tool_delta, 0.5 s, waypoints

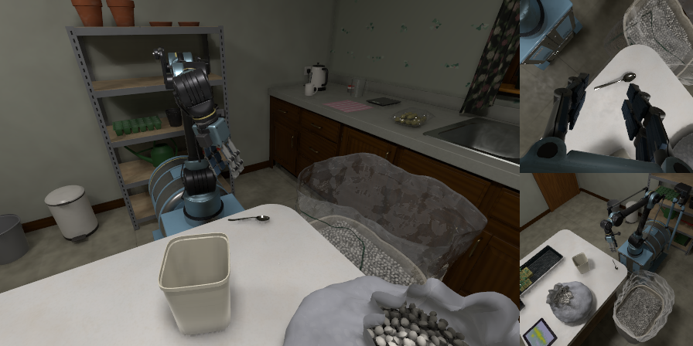R -103 366 675, 25 96 12, 84 -16 -51, 61. Camera 1425, 0 50 87, 100 1 0

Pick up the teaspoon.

R488520559467531570500
